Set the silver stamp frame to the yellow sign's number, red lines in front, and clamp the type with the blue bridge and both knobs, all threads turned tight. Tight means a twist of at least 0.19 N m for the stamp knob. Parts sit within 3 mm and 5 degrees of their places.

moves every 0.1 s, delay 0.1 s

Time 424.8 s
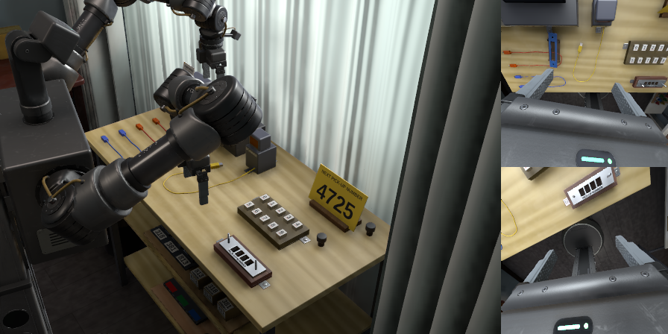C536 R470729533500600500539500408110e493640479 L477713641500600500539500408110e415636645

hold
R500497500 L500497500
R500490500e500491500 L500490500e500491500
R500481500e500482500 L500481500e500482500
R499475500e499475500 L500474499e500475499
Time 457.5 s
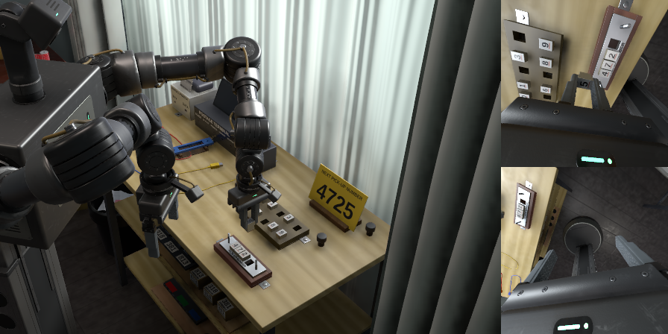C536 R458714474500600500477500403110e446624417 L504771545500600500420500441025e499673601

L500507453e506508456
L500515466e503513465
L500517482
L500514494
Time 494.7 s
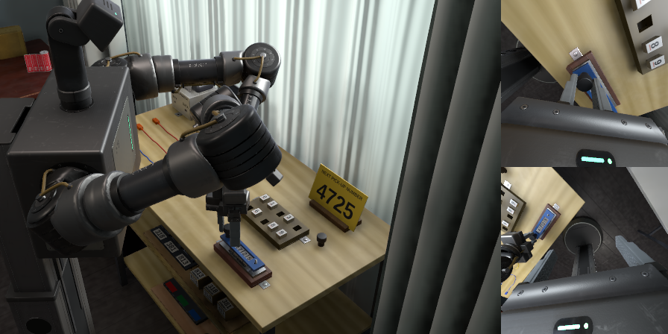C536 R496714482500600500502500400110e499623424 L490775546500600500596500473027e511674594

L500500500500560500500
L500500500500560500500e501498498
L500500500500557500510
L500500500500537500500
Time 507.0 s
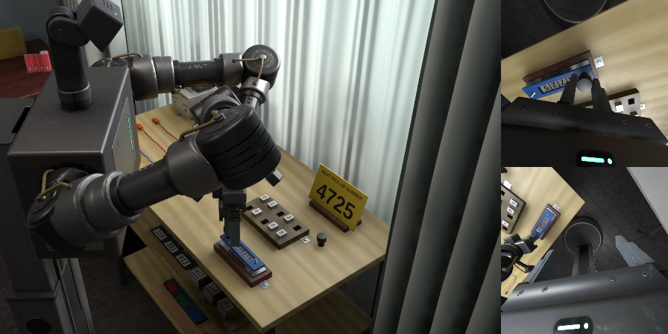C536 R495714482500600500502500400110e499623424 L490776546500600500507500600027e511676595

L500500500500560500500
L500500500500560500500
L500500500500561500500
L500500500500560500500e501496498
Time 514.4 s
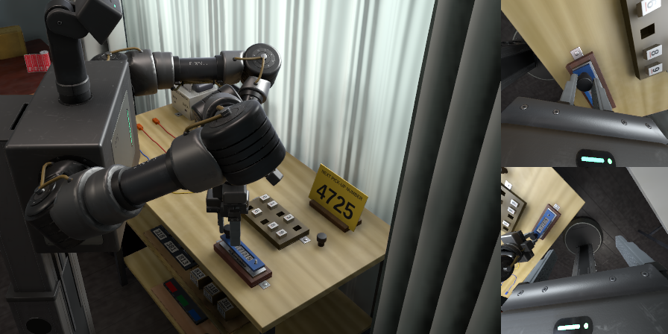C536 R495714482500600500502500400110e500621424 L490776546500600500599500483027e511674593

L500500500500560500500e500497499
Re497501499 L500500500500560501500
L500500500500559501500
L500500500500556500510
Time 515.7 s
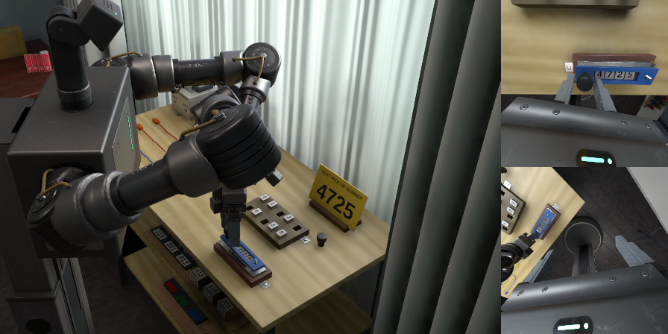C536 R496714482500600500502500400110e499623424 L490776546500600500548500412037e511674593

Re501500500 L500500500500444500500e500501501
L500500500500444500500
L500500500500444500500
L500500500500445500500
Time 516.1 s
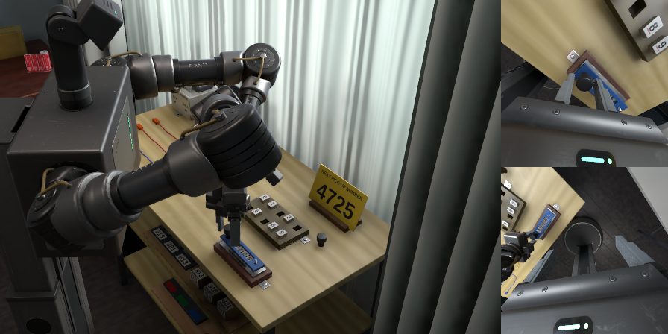C536 R496714482500600500502500400110e499622424 L490776546500600500596500471037e511674593

L500499500500445500500
L500500500500445500500
L500500500500444500500e501498500
L500500500500448500500
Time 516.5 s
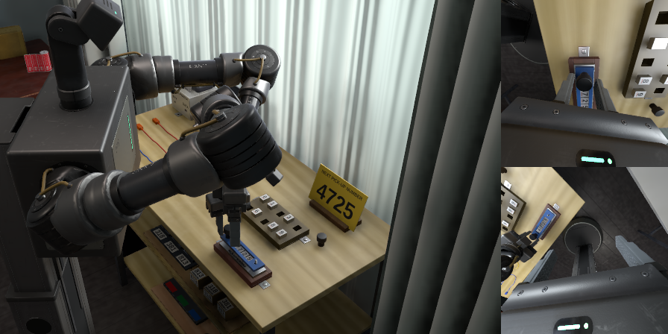C536 R496714482500600500502500400110e499623424 L490776546500600500589500546037e511676594

L500499500500466500500
L499500500500486500500
hold
L500500500500500500487
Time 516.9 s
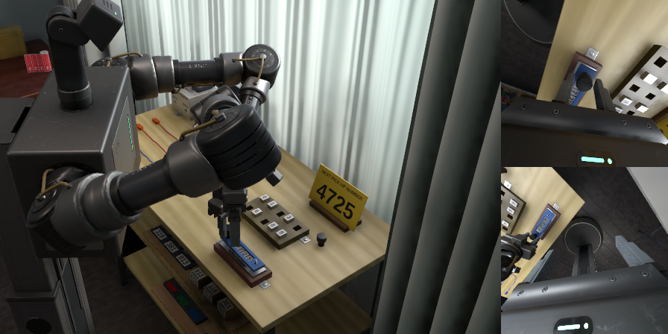C536 R496714482500600500502500400110e499623424 L490776546500600500564500577037e511676594

hold
hold
hold
hold
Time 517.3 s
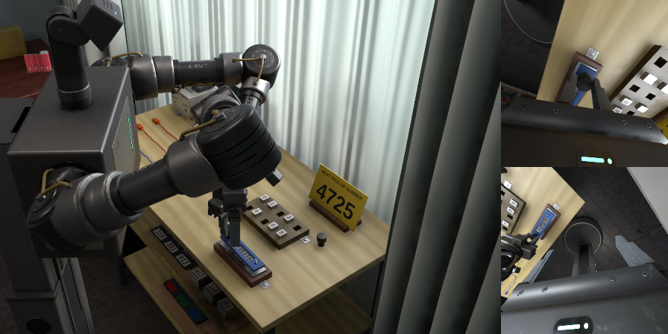C536 R495714482500600500502500400110e499623424 L490776546500600500564500577027e511676594

hold
L500500500500521500496
L500500500500541500500
L500500500500552500500e501496498
L500500500500553500500
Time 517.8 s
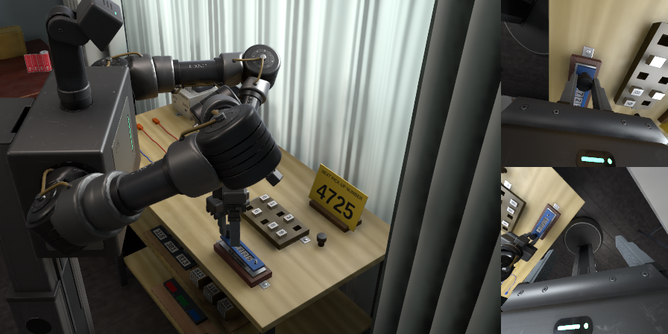C536 R496714482500600500502500400110e499623424 L490776546500600500587500550027e511676594

L500500500500553500500
L500500500500552500500
L500500500500553500500
L500500500500550500500e500497499
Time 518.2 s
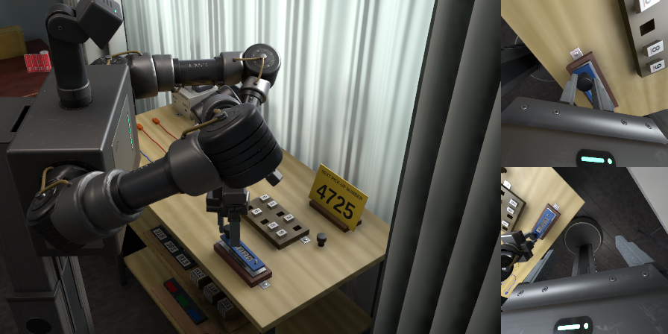C536 R495714482500600500502500400110e499622424 L490776546500600500598500480027e511675594

Re499501499 L500500500500533500500
L500500500500514500500
hold
hold
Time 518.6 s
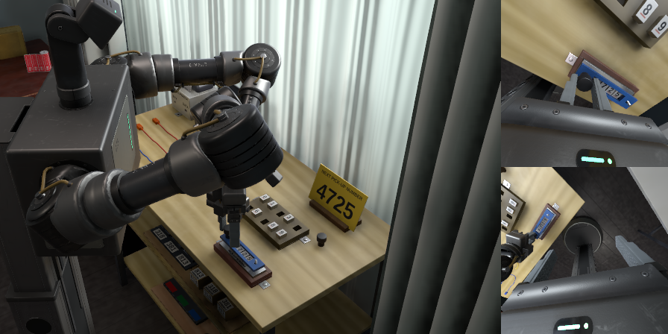C536 R495714482500600500502500400110e500623424 L490776546500600500583500444027e511674593

hold
L500500500500515500500
L500500500500531500500
L500500500500539500500
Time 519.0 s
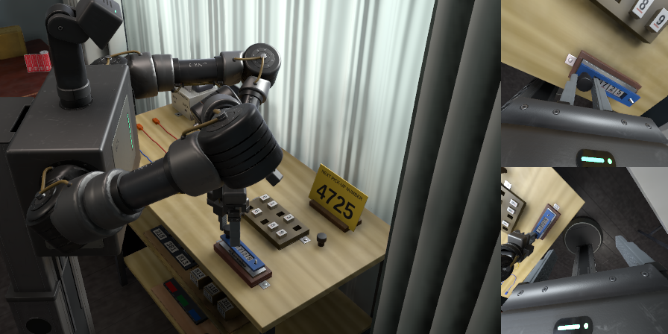C536 R496714482500600500502500400110e499622424 L490776546500600500575500434027e511674593

L500500500500540500500e500497499
Re498500499 L499500500500540500500
L500500500500538500500
L499500500500525500500
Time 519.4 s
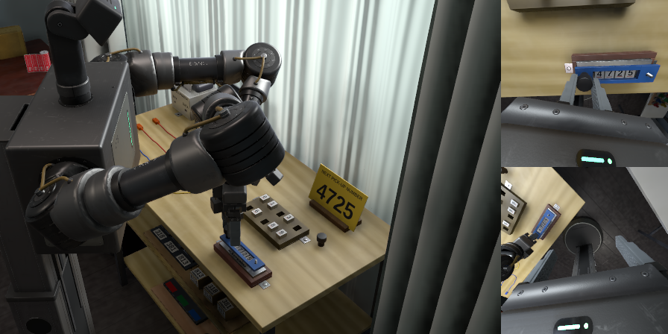C536 R495714482500600500502500400110e500622424 L490776546500600500529500404027e511674593

L500500500
hold
hold
L500500500500480500500
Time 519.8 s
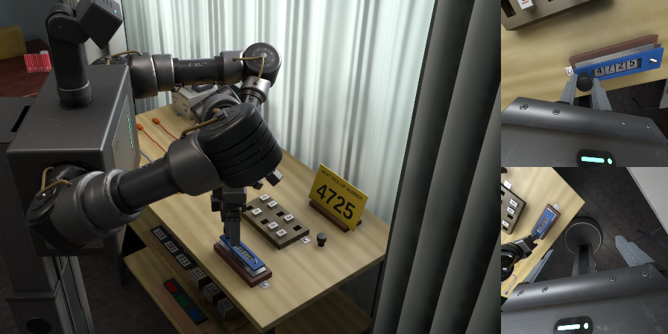C536 R496714482500600500502500400110e499622424 L490776546500600500514500401027e511674593

L500500500500461500500
L500500500500451500500
L500500500500450500500
L500500500500450500500e501498500
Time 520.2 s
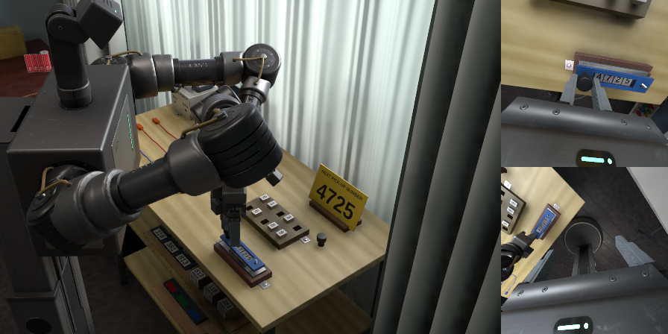C536 R496714482500600500502500400110e499622424 L490776546500600500560500420027e511675593

L500500500500450500500
L500500500500450500500
L500500500500453500500e500501501
L500500500500468500500
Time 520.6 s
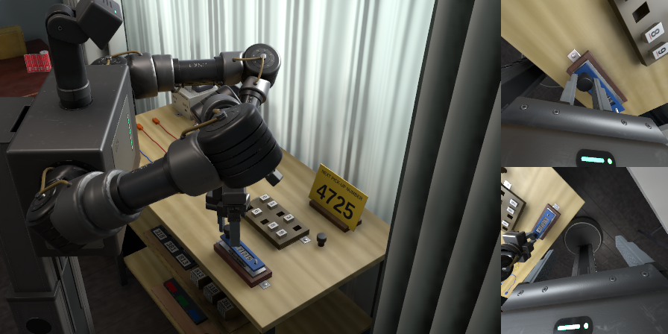C536 R495714482500600500502500400110e499622424 L490776546500600500597500477027e511675594

hold
hold
hold
R500500496500502500500 L500500500500500500521
R500500490500505500500 L500499500
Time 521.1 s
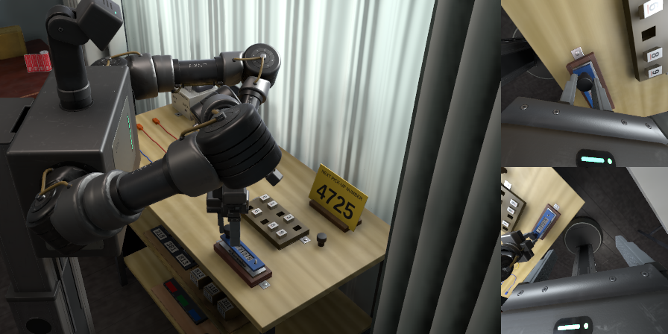C536 R496714482500600500502500400110e499622424 L490776546500600500600500497027e511675594

R500500481500509500500 L500493500
R501500475500512500500 L501487500500498500500
R501500472500513500500 L507482500500489500500
R500500474500513500500 L515482501500478500500
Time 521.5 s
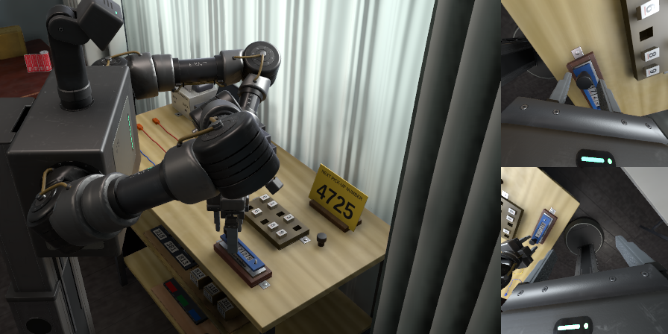C536 R496714476500600500491500400110e498623417 L490773546500600500600500497048e511672594

R500500481500510500500 L525488502500463500500
R501500488500506500500 L533496503500451500500
R501500495 L536500504500445500500e497498508
L537501504500444500500e498499506
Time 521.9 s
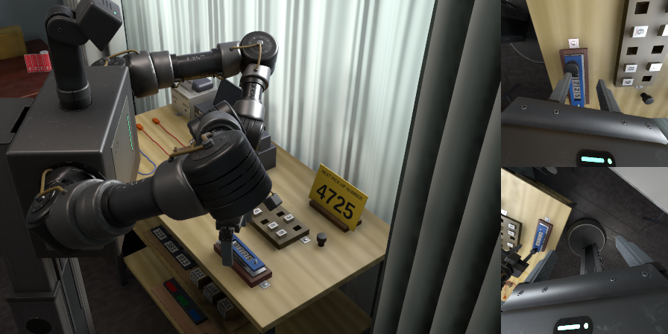C536 R496714467500600501477501403110e495624408 L499768547500600500590500543048e510668598

L537501503500444500500
L536500503500445499500
L536501503501445499500
L537500503500444500500
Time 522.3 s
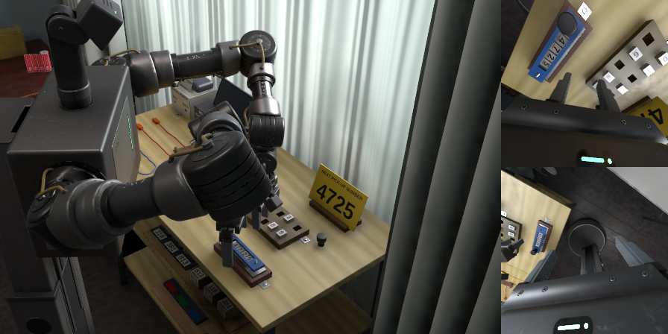C536 R496714467500600500477500403110e495624408 L514769548500600500534500594048e509669600

L537501503500444500500
L537501503500444500500e501507495
L537501502501445499500e503508490
L537501503501444499500
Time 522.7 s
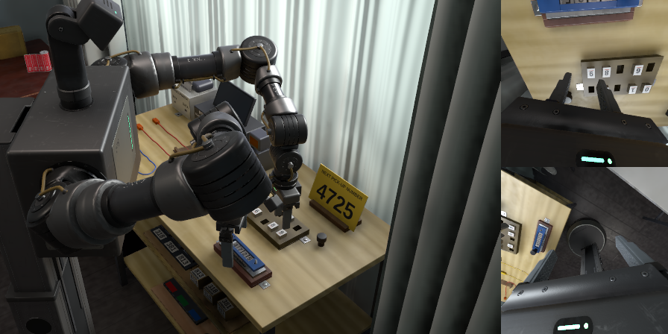C536 R496714467500600500477500403110e495624408 L528769549499600500459500591048e509672600

L536501503500444499500
L536502504500444500500
L536506503500444500500
L535512503500447500500e506507475
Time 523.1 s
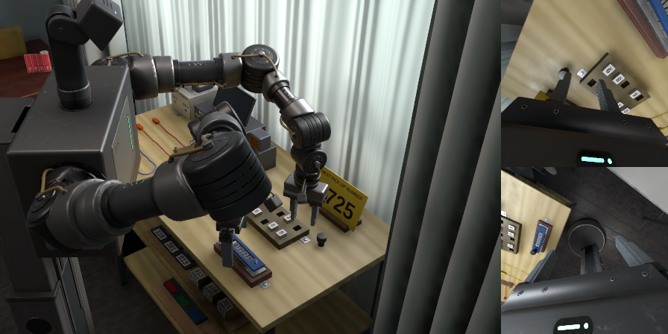C536 R496714467500600500477500403110e495624408 L543770550499600500406500535048e510677595

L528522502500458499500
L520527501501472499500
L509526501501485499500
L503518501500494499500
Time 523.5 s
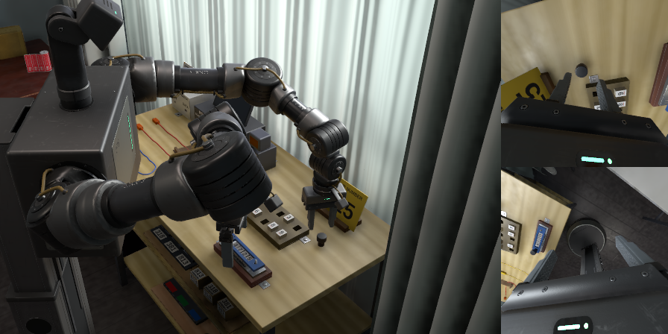C536 R496714467500600500477500403110e495624408 L555777551499600500403499477048e512683586

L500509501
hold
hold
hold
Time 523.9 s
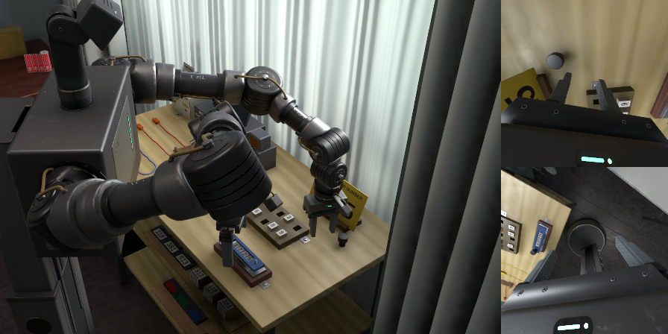C536 R496714467500600500477500403110e495624408 L556782551500600500404500471048e511687584

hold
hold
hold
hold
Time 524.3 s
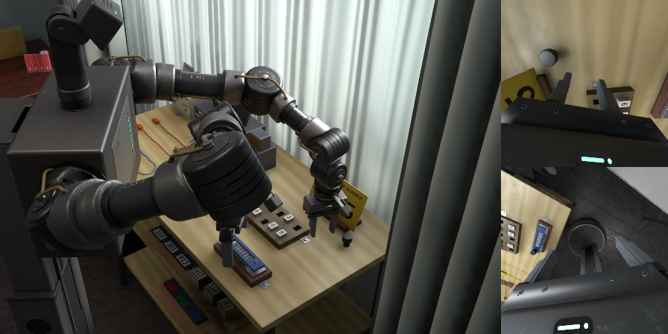C536 R496714467500600500477500403110e495624408 L556782551500600500404500472048e511687584

L500494500
L501488500501502500500
L504479500504508501500
L508473499507514502500
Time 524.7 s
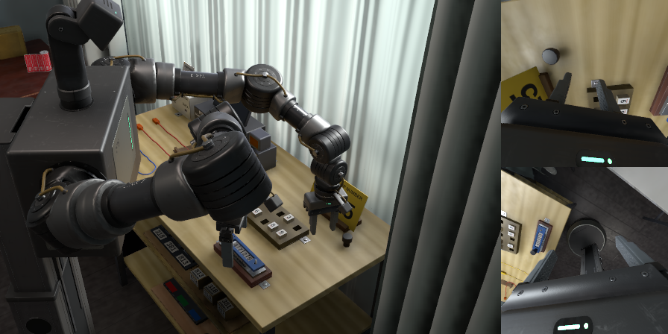C536 R496714467500600500477500403110e495624408 L556779552500600501404500474048e512685585

L512475500511521502500
L515482500514526501500
L516490500515528500500
L517495501515529498500
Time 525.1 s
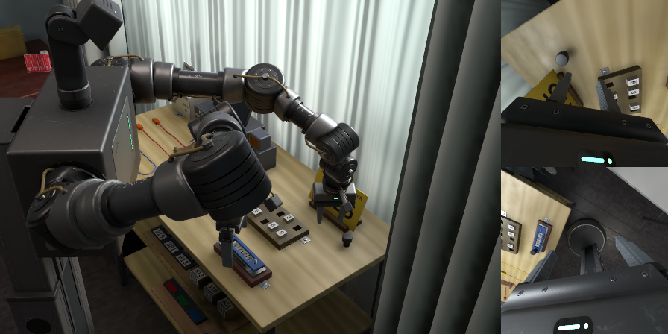C536 R496714467500600500477500403110e495624408 L561771551501599516400500504048e513678572

L519498501515529497500
L519501501514529495500
L519507499513529494500
L519513499512528493500e499510495
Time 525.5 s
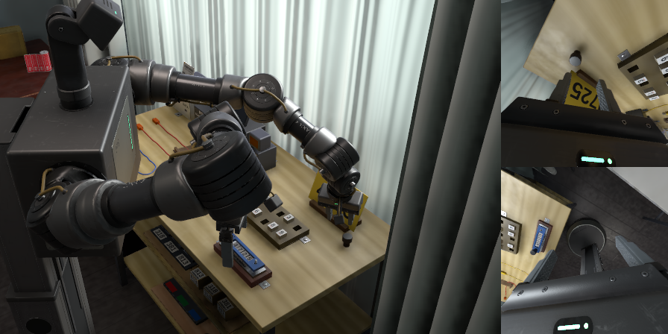C536 R496714467500600500477500403110e495624408 L568770552515593532410500543048e512678559

L516520498510522493500e498520498
L512524499507516494500e498524500
L506522499504509497500e497521500
L502515500e497515500
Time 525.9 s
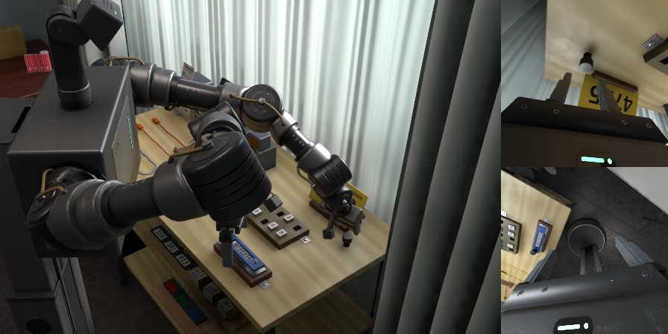C536 R496714467500600500477500403110e495625408 L574778551533587537425500567048e511685557

L500507500500501499500
hold
hold
hold
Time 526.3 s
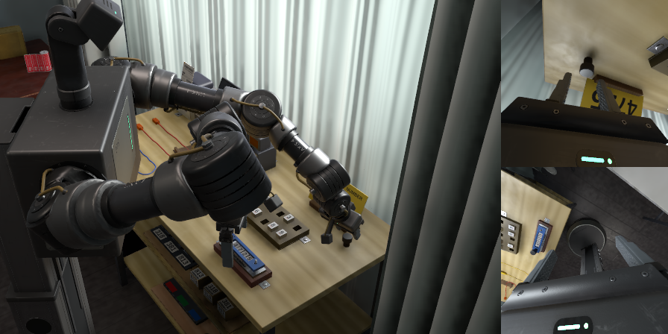C536 R496714467500600500477500403110e495624408 L574781551534586537427500568048e511688558

hold
L500504501
L500508502
L500514502e497516498
L501516501e495520498
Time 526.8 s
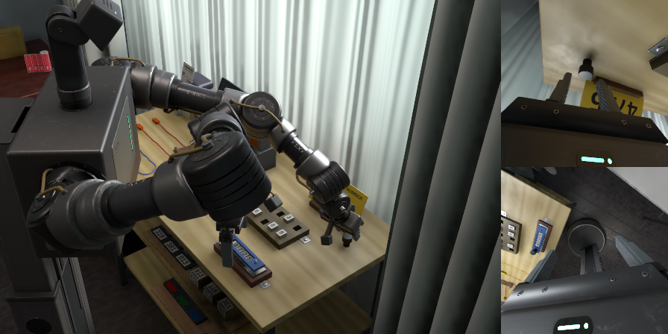C536 R496714467500600500477500403110e495624408 L574783551534586537427500568048e511690557

L500515501e496518497
L500510500500500500500e497512498
L500505500
hold
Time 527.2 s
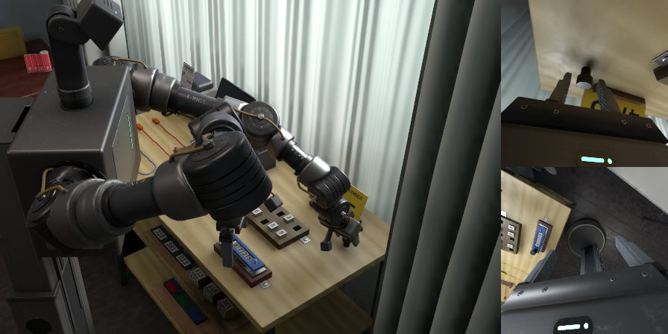C536 R496714467500600500477500403110e495624408 L575788552534587537427500568048e509696556

hold
L500500500500500500460
L500500500500500500460
L500500500500500500460
L499500500500500500461
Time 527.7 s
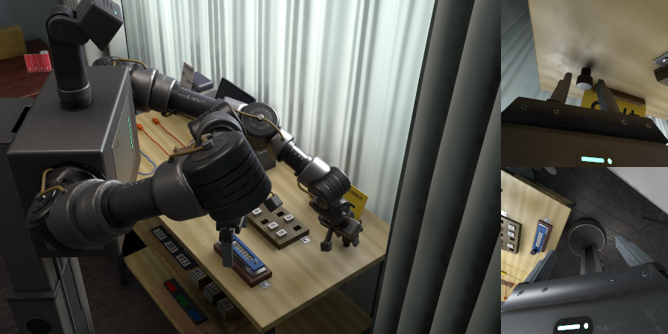C536 R496714467500600500477500403110e495624408 L575788552534587537427500568039e509697556

hold
hold
hold
hold
L500493500
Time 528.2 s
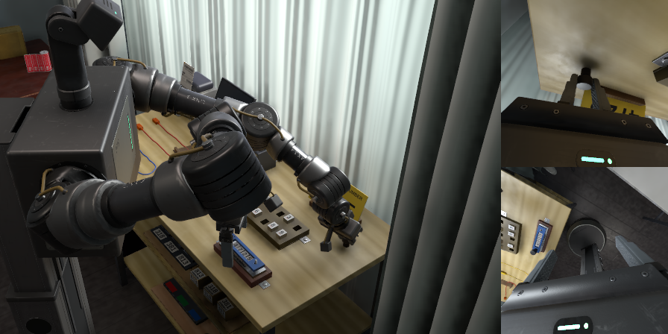C536 R496714467500600500477500403110e495624408 L574788552534587537427500568026e509697557

L500484500
L500470500
L497459499500501500500
L488452494500504500500
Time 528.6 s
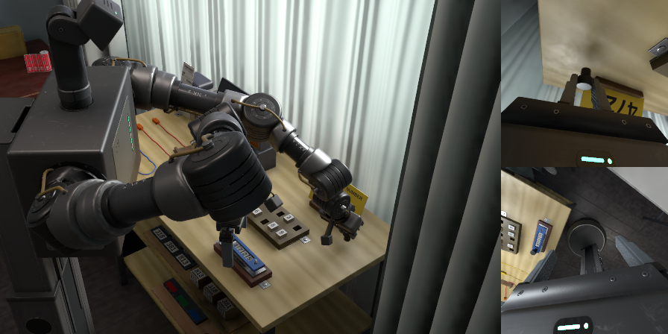C536 R496714467500600500477500403110e495624408 L574780552534587537427500568026e510692559

L477453489500508500500
L463467483500512501500e504460523
L454482478500516501500
L447494475500518501500e500471504
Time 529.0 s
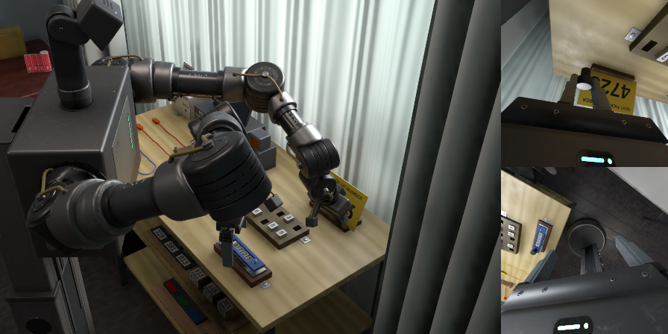C536 R496714467500600500477500403110e495624408 L564765546539586532436501577026e513676570

L446499474500518501500e499477497
L445501474500518501500e499479484
L445502473500519501500e498485481
L444501473500519501500e498490477
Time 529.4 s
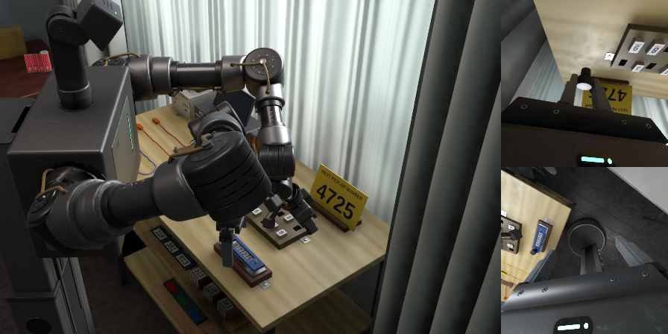C536 R496713467500600500477500403110e495625408 L543764536546586521457501591026e513667569

L444501473500519501500e496488468
L446500474500519500500e494488461
L448503475501518500500
L456509479501514501500
